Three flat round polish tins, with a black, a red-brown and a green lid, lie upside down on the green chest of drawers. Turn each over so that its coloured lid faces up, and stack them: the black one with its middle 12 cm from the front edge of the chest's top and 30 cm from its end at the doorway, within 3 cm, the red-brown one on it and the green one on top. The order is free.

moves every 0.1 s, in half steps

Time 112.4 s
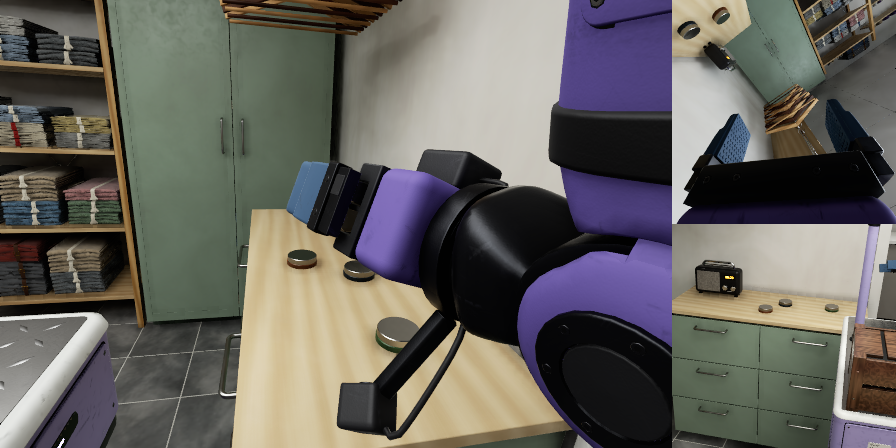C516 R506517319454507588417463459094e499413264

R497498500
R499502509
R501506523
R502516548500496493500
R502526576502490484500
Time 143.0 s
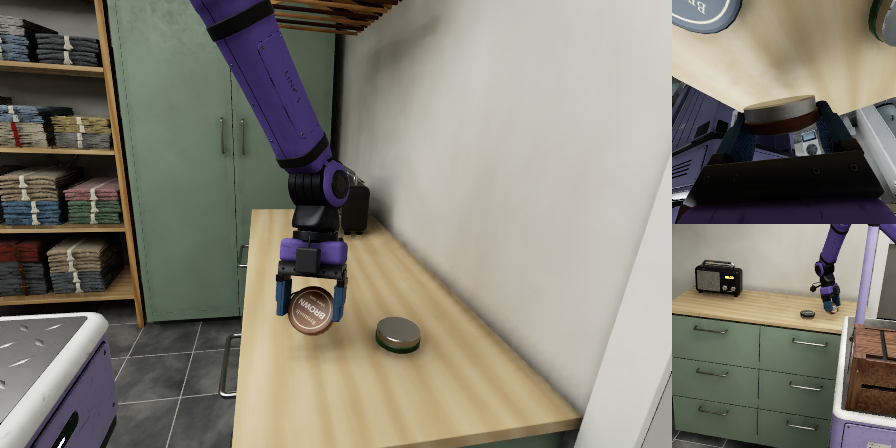C516 R494572369498592462599496484073e451442344

R491492560444492509500
R491496560444494509500
R491500560444494509500
R492506559446494510500
R492512559451494509500
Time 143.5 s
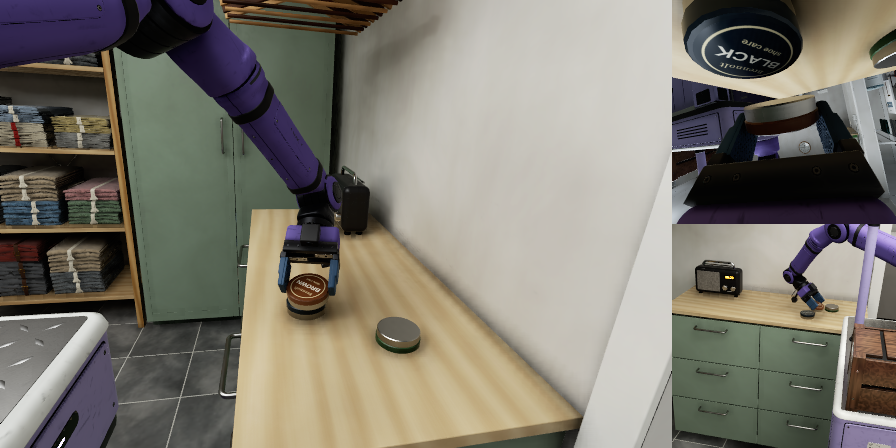C516 R492571386496561421600497493073e450473359

R494518550464496506500
R495524534480498503500
R497524518
R498516506
R500508500
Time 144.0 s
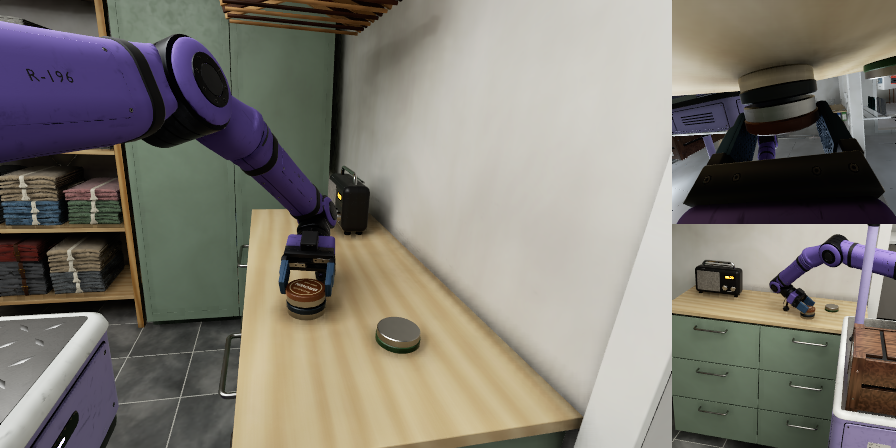C516 R491577395496546411600499495073e453495363

hold
R500500497
hold
hold
R500500497500500500521
hold
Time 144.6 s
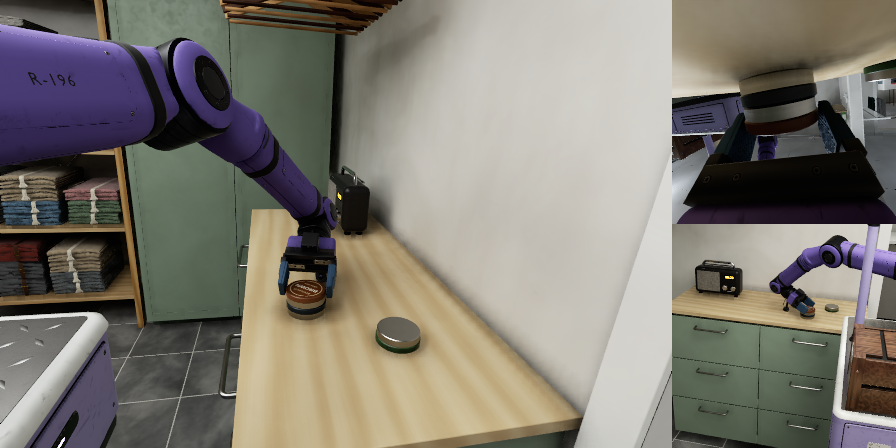C516 R491578395496546411600499495088e453495363

hold
hold
R498490499
R498478499
R505460494505502496500e490460497
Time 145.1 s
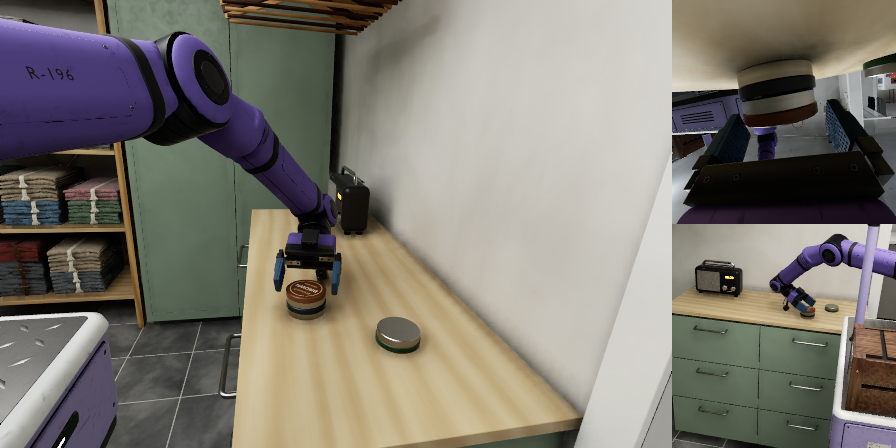C516 R491575395496546411600499495094e453494362

R513440485512506494500
R524436480524510488500
R531452478537516483500
R536468474545520478500
R540478472548522475500
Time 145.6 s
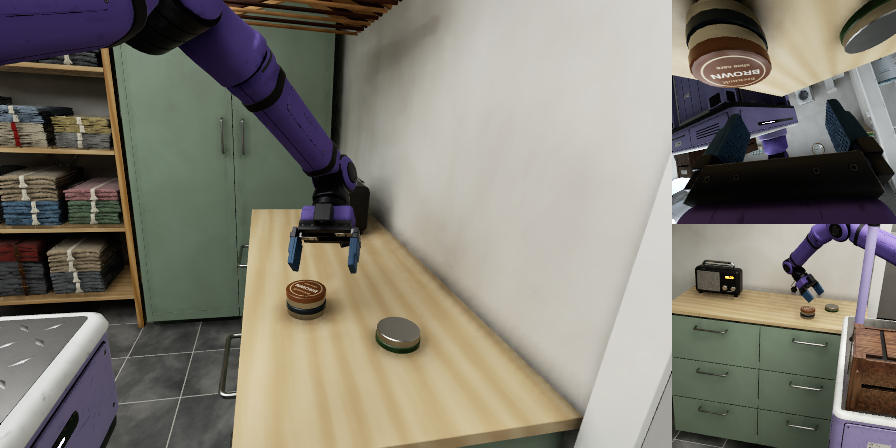C516 R499563389493571430597488479094e452468357

R543488472550524475500
R545494471550524475500e501416461
R548500471548522475500e500428463
R549506474548520475500
R549510474548520475500
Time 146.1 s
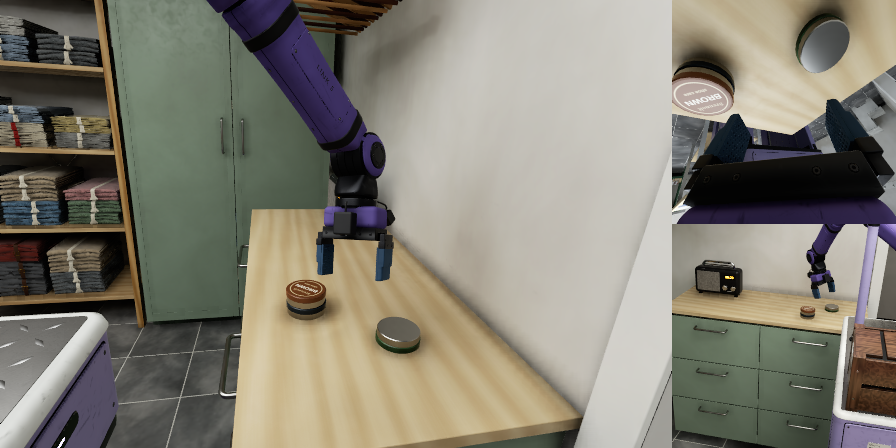C516 R512564382502595470586484453094e453447347

R549514474549522476500
R546518477548522475500
R546522481548520475500
R539526484545518478500
R538528485542518479500
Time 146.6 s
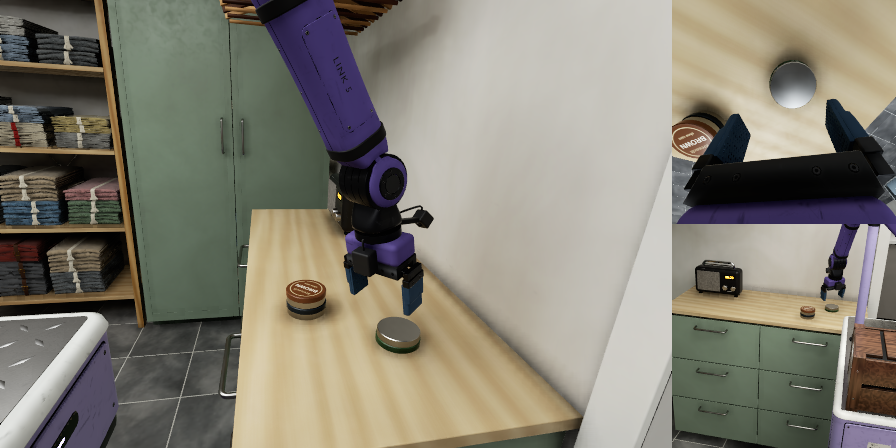C516 R525570377520597511572493431094e464437336

R530532489536516481500
R524534495528512486500
R516530499517508490500
R510524500509504494500
R503514500
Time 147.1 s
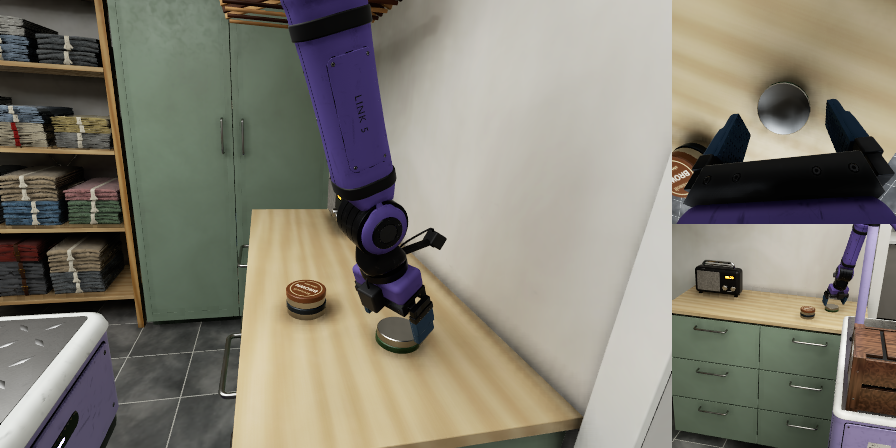C516 R530579376531591526566499424094e481439330

R500504500
hold
hold
hold
R499502502
R502506504
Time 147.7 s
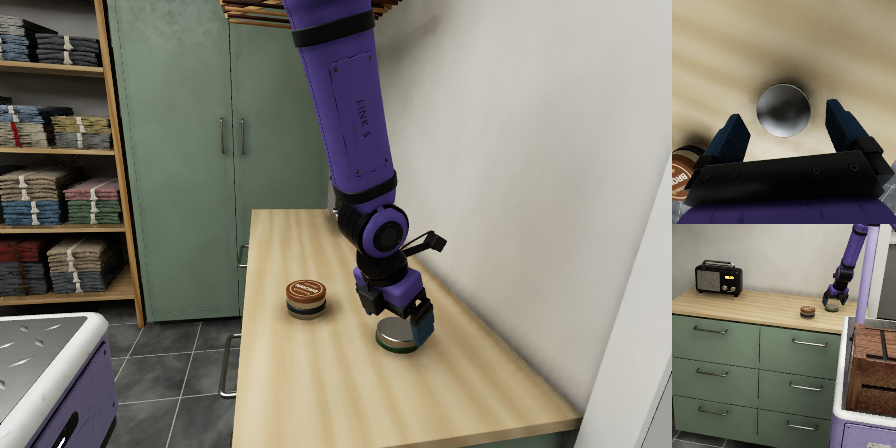C516 R530580377531591527566500425094e482440330

R504514508
R506522509
R505522506
R505518504
R505512504
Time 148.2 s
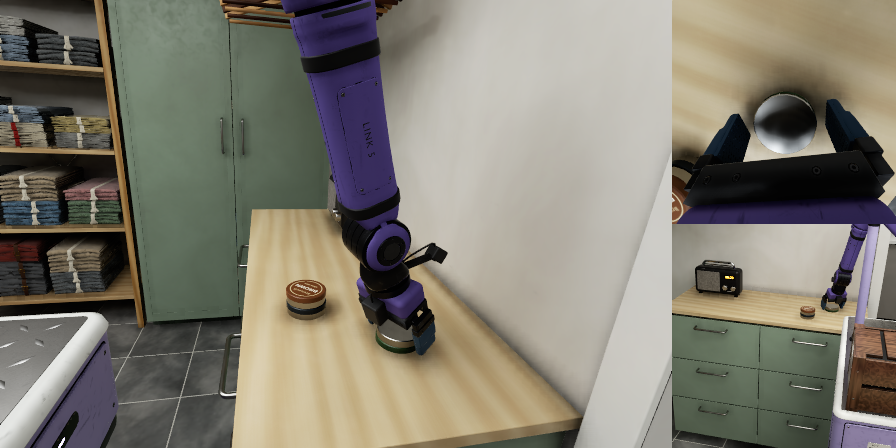C516 R532585379531591527566500425094e484445332

R502506501
hold
R498498499
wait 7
R500498497502500501460
R500498497502500501460
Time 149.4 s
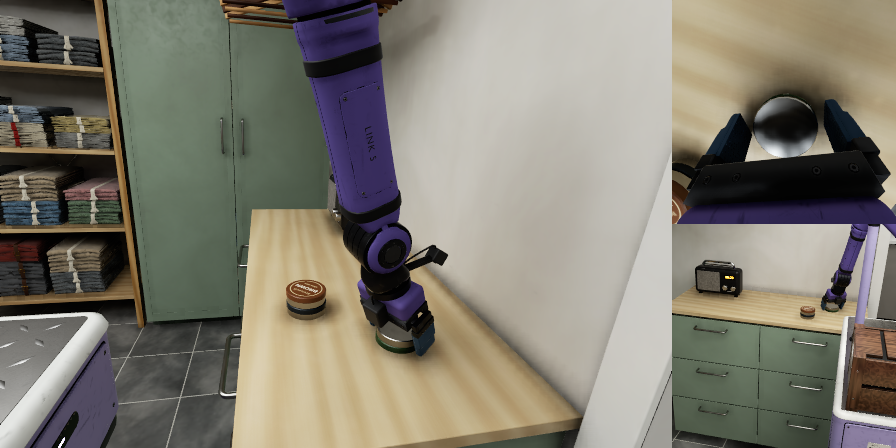C516 R532586379531591527566500425079e485446332

R500496497500500500460
R498496499500500500490
R497488498500500500490
R495474496499500502490
R491464496491500513500
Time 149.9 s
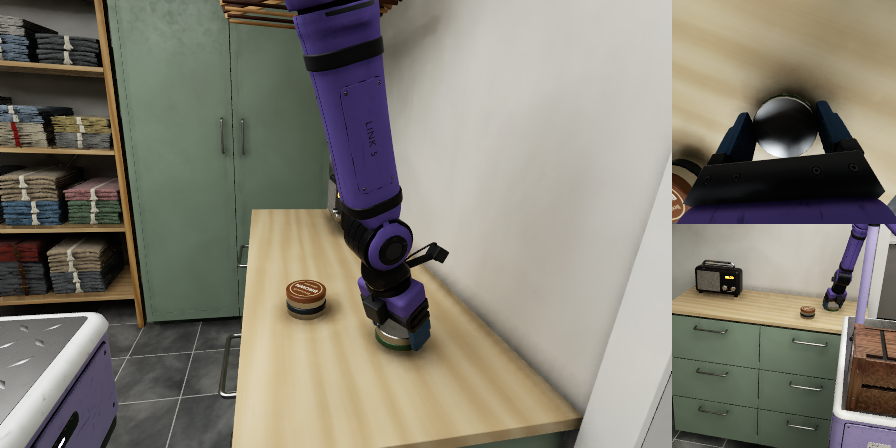C516 R532584379530592527566500425073e484444331

R484462491480502528500
R477466491470502538500
R475472490467502543500
R473480486464502546500
R471486482463502547500e505538524
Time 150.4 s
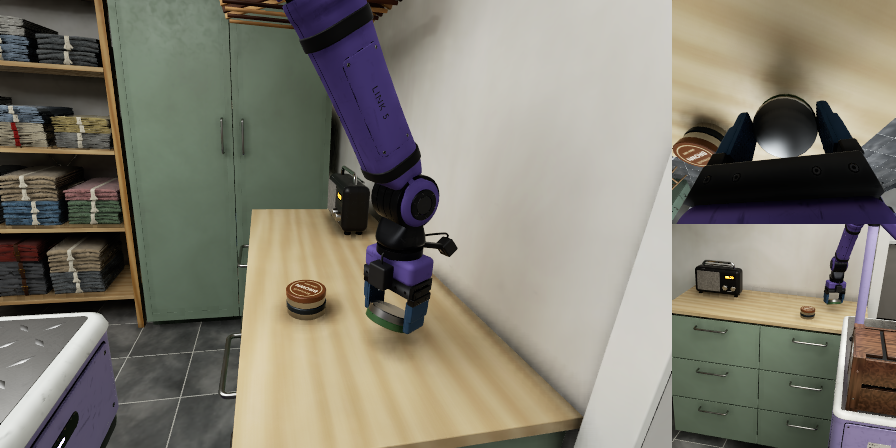C516 R527576376497600500564502423073e475445337

R468490482463502547500e516546522
R467494484464502546500e527554517
R467496481465502549500e535562516
R465498480465504549500
R468502479462504549500
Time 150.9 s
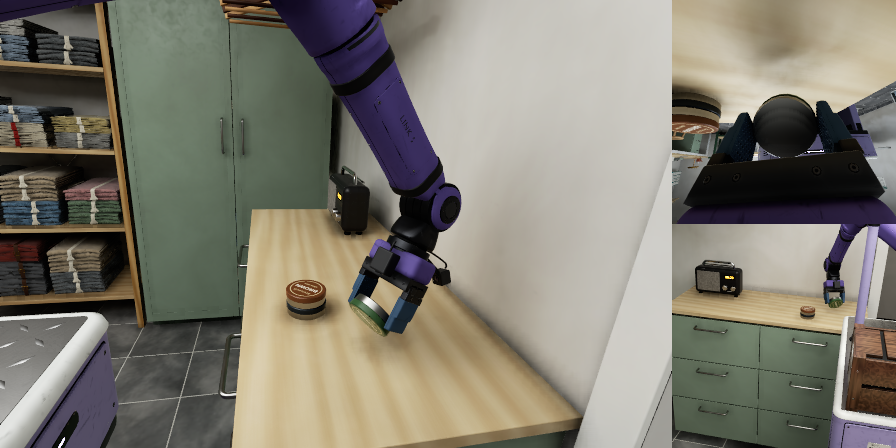C516 R518575371456584468561502421073e481459342

R467506481462502549500
R468510482465502549500
R470514481464502550500
R473518483470502542500
R476524485479502529500
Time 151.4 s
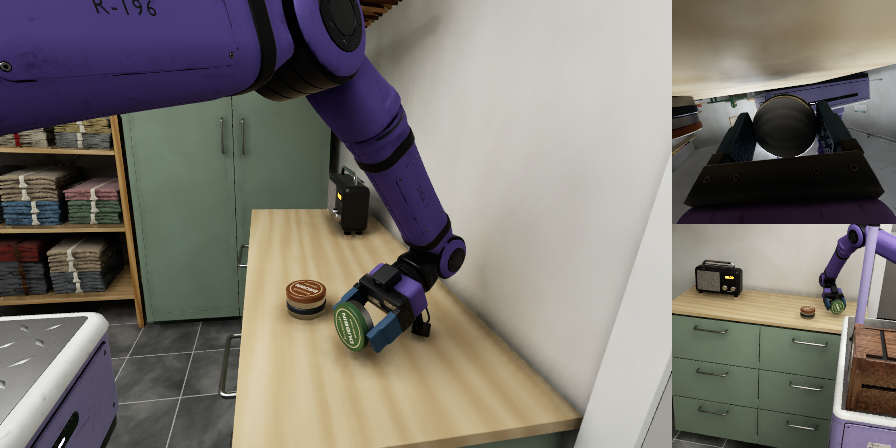C516 R511578366427543447559501419073e491482344

R481522489488502516500
R490514493
R497506498
hold
hold
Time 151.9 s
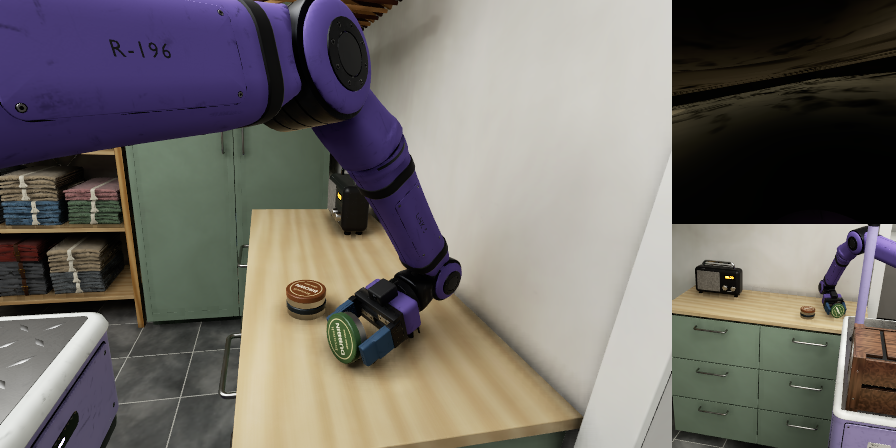C516 R508582365424535446558500418073e493488344

R498500499500500500521
hold
hold
hold
R498496499501500498500
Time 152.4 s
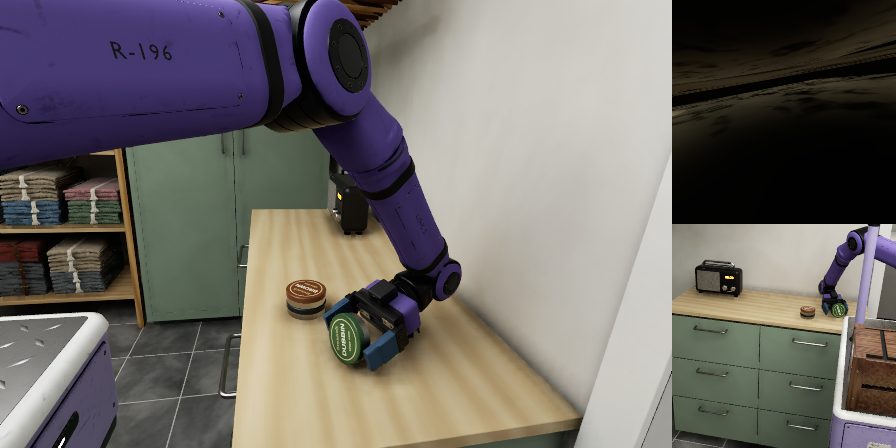C516 R508582365423535446558500418094e493488344

R498496499504500495500
R498496499508500489500
R498494499514500478500e476452505
R498492499522500466500
R498494499528500458500
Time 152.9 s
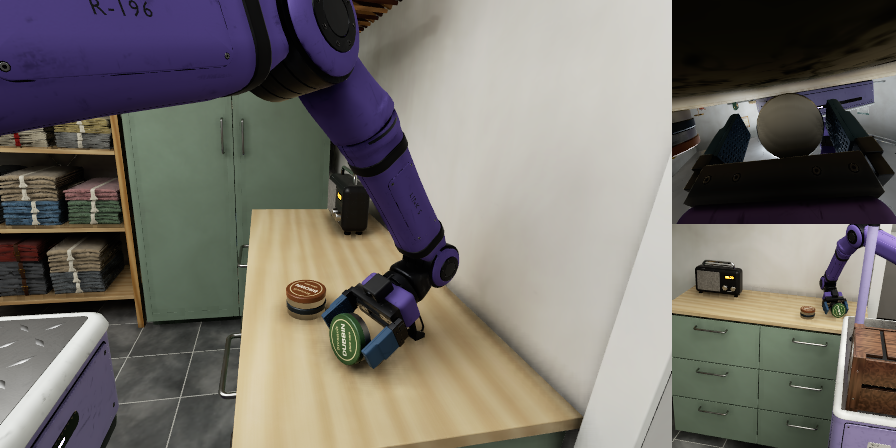C516 R508581365430552451558500418094e488478345

R498494499531500453500
R497494498531500453500
R497492498532500452500
R497494498531500453500e445418487
R497496498531500453500e445426487
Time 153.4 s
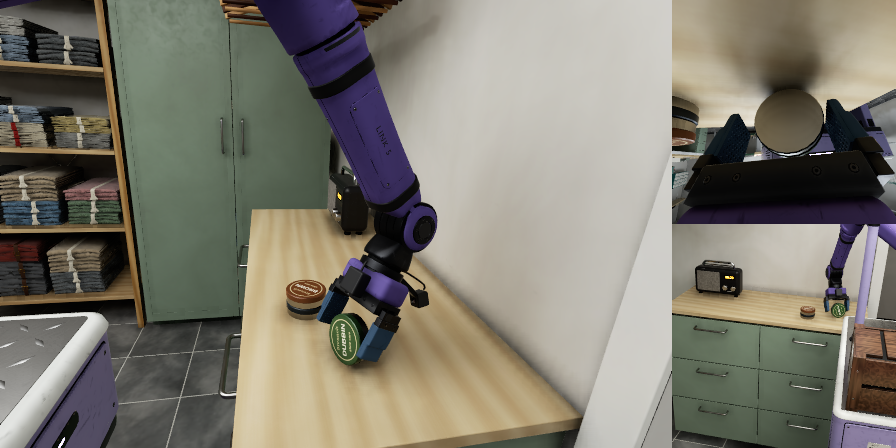C516 R508580365461588473558500418094e475453342

R495498496531500453500e453434483
R495498496531500453500e460440481
R495500496532500452500e469448478
R495502496531500453500e486458475
R497502498529502457500
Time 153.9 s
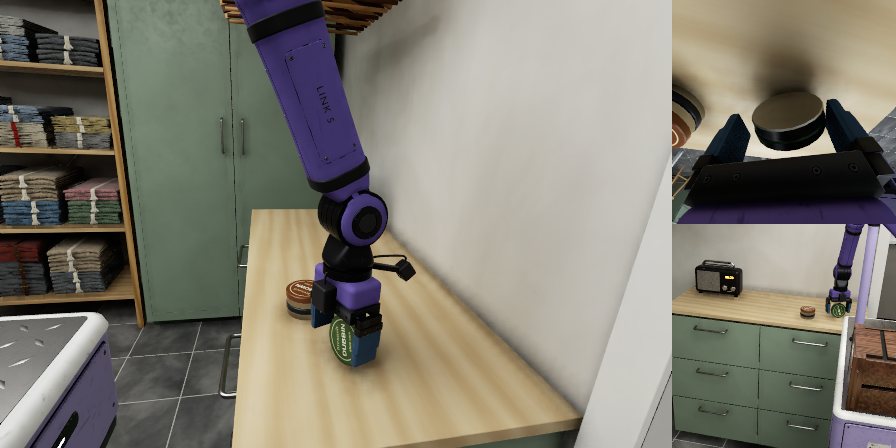C516 R507581364502600502558500419094e466438336

R498502499525502462500
R497500498521500468500
R500500497518500476500
R498500499512500484500
R498498499507500490500
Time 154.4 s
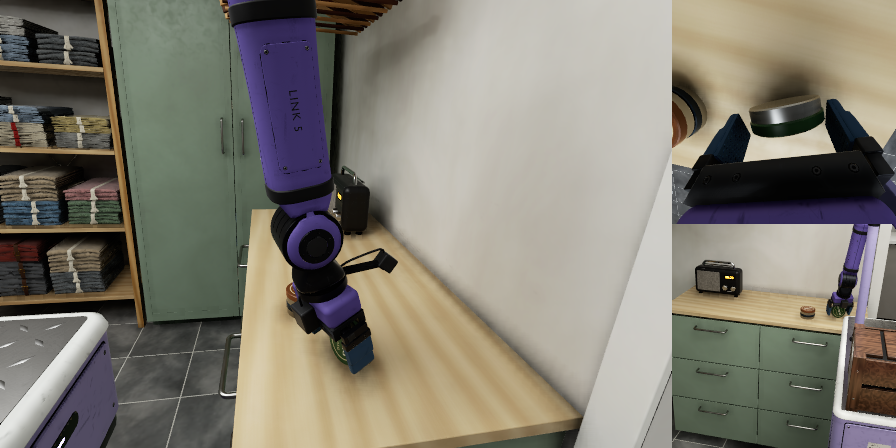C516 R506582364528594520558500418094e473434330

hold
hold
hold
R498498499500500500460
R498498499500500500460
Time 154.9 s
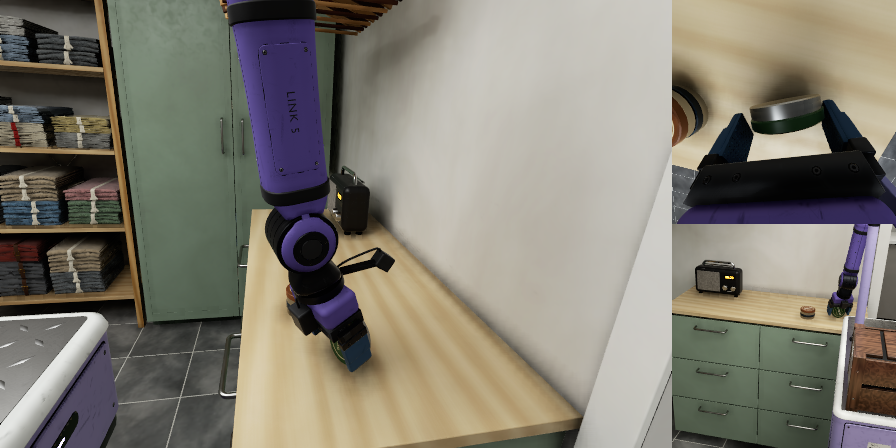C516 R506582364529593521558500418075e474434330

R498498499500500500460
R498498499500500500490
R497492500499500502490
R495478504498500503490
R492466511492500511500
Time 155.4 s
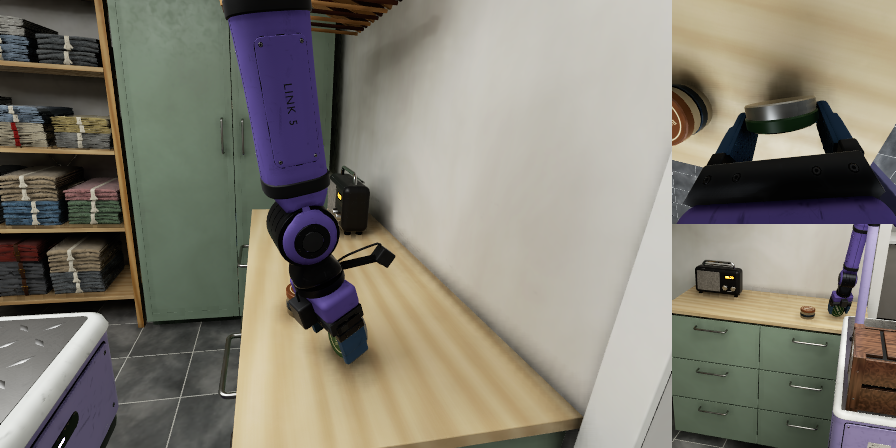C516 R506579364527594519558500418073e472433330

R486462519484498525500
R481464526476498537500
R480468528472498542500
R478470531470498542500
R477472535468498544500
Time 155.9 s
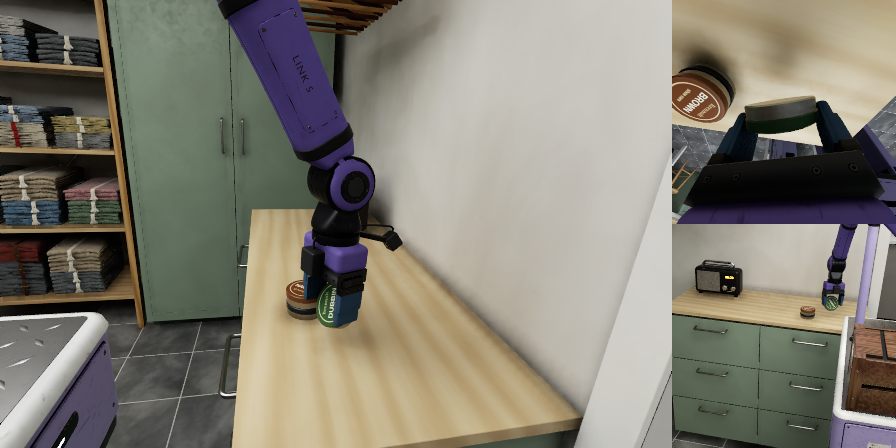C516 R501571372492600495559500419073e456435338

R477476538469498547500e513550534
R479480539469498547500
R478482541469498547500
R477486542468498548500
R477492542468498548500
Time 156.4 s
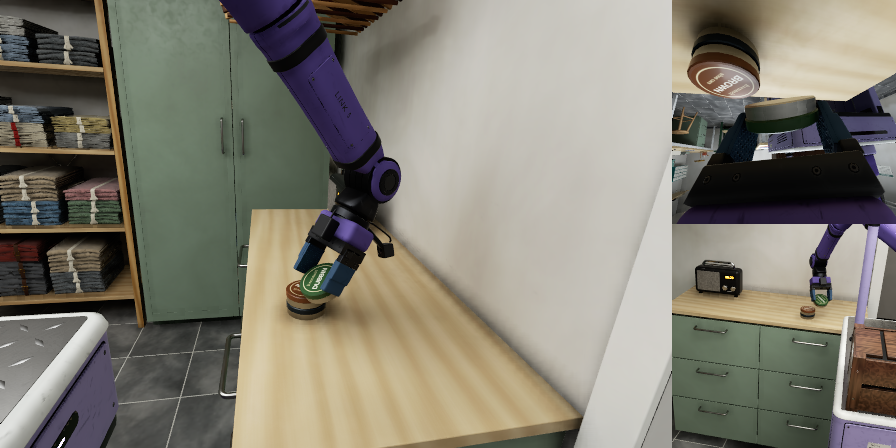C516 R495566384453581466560501420073e463451347

R481496540469498547500
R481500540469498547500
R480508542472498546500
R481516536478500534500
R488524523490502517500
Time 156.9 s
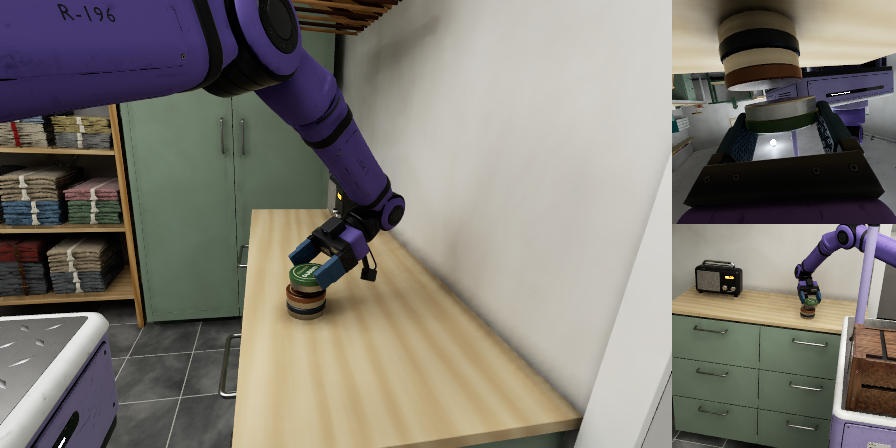C516 R490568395430549448561502420073e475479353

R489522515
R494516505
R498506499
R500502497
hold
R498498499
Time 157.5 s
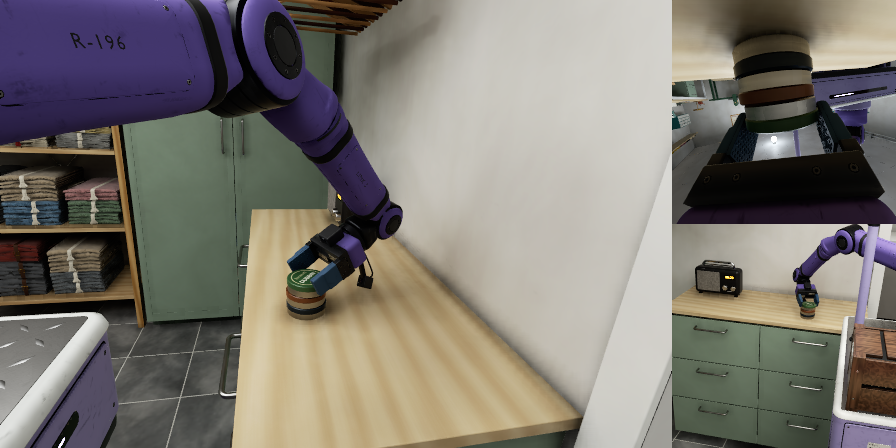C516 R489572396429547448560503420073e476485354

hold
R498498499500500500521
Re492504504
hold
hold
R498490496
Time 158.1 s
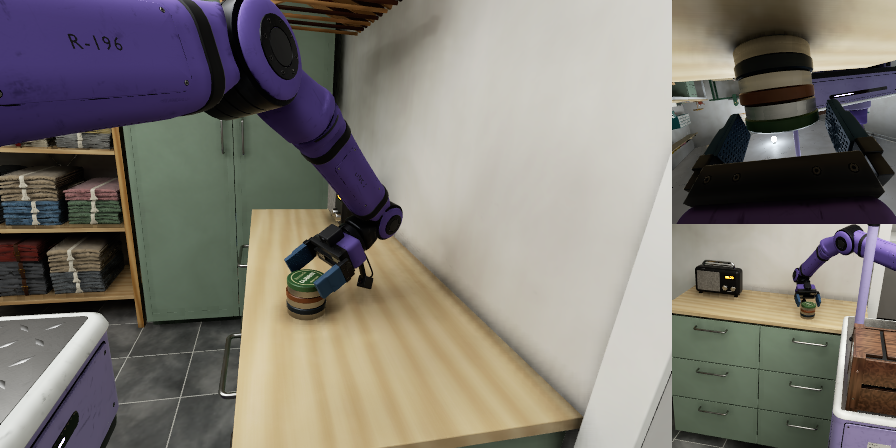C516 R489572396429547448560503420094e475486354

R498478496
R498462496505500494500
R496446492511500485500
R495444489520500472500
R500456490528500458500
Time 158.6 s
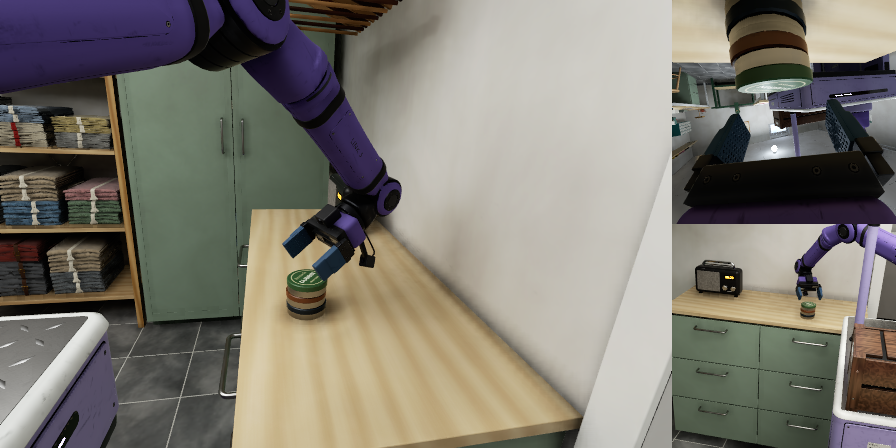C516 R489562395434559453560503420094e470469352

R499466492532500452500
R500470490535502449500
R499472487535502449500e423394467
R499472487534500450500e421406463
R498472486534500450500e424412458
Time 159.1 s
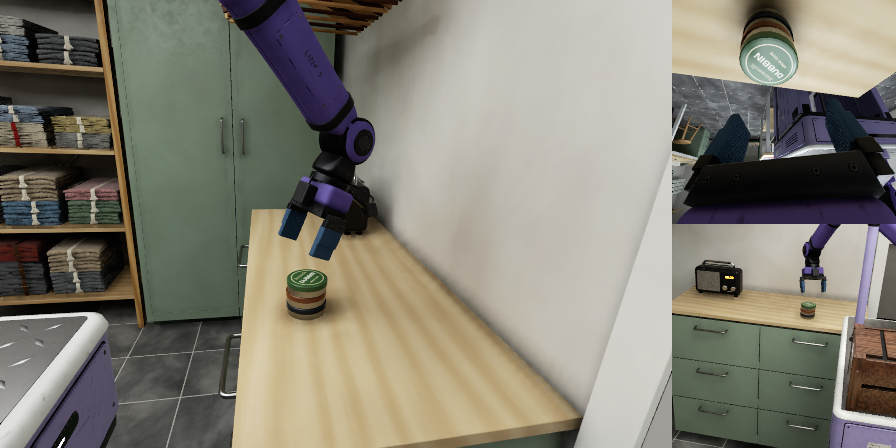C516 R489554392470593479560501420094e451440343

R499472484536500450500e425418453
R497472483535502451500
R496474482530502455500
R495476479525500462500
R494476478521500468500
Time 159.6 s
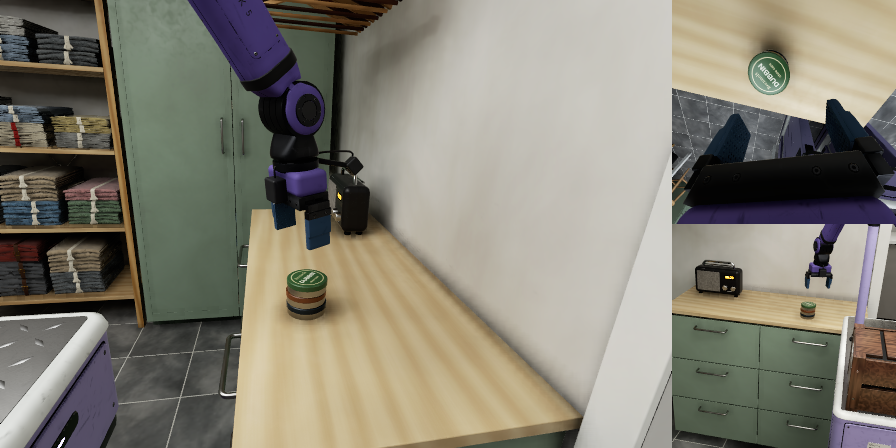C516 R489547387511599509560501420094e434422330

R492480480514502478500
R490484483508502489500
R492490487504500495500
hold
hold
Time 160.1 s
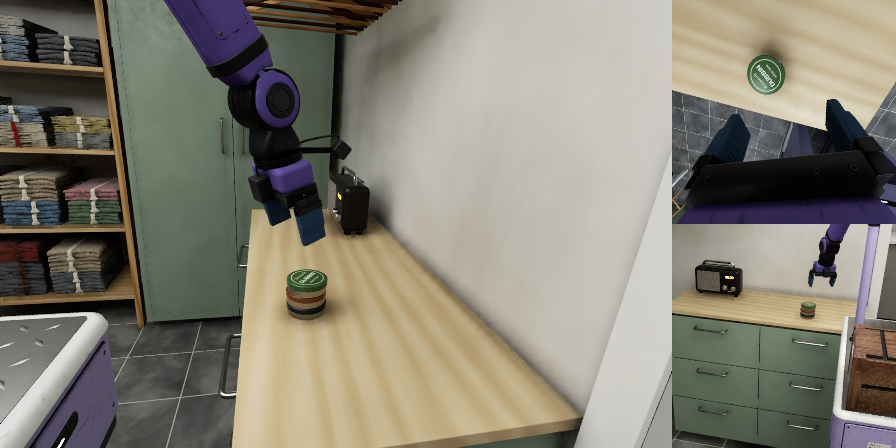C516 R487544384522596516560500420094e429417326

hold
hold
hold
hold
hold
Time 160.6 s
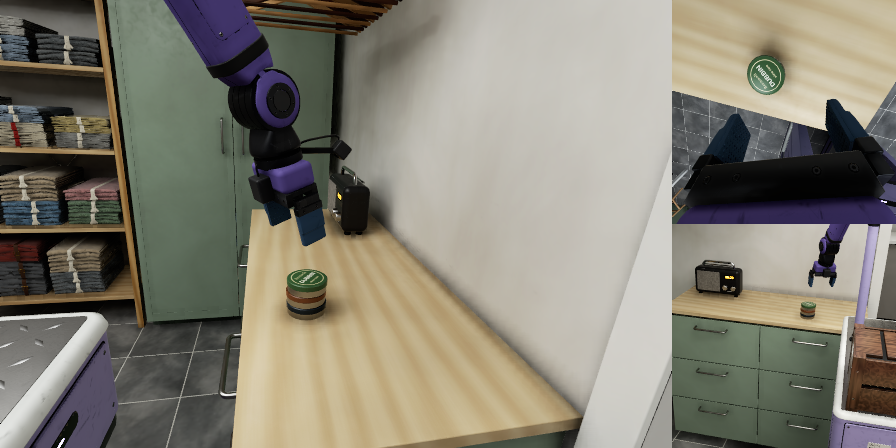C516 R487544384522596516560500420094e429417326

hold
hold
hold
hold
hold
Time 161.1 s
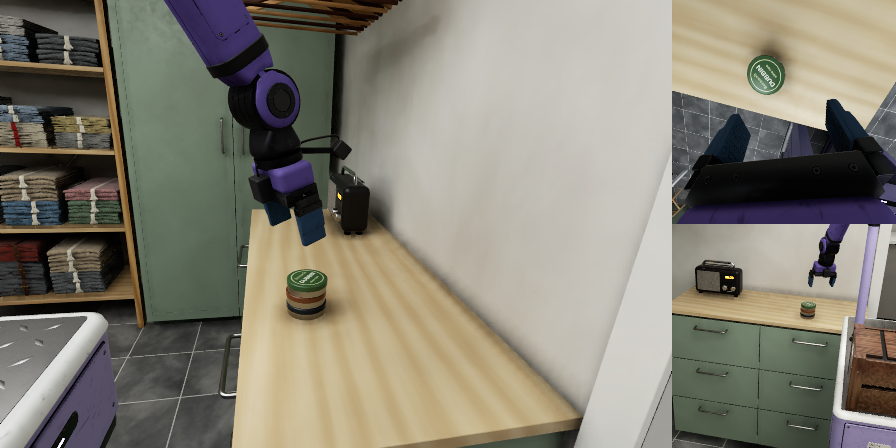C516 R487544384522596516560500420094e429417326

done
